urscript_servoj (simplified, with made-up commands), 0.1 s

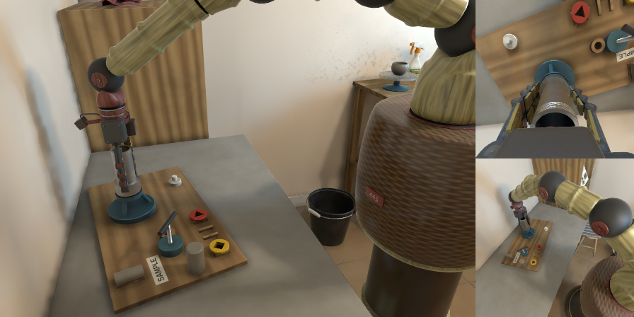R joints 24 64 13 48 0 55 167, 762 -319 969, 0 1 -100, 19 98 1, 67. Torso joints 413. Base. Camera 751 545 1441, -30 -84 -46, -94 35 -2
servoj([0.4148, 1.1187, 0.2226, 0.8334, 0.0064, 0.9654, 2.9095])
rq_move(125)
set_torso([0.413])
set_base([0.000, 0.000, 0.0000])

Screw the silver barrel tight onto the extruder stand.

servoj([0.4151, 1.1240, 0.2103, 0.8412, 0.0072, 0.9640, 2.9055])
rq_move(103)
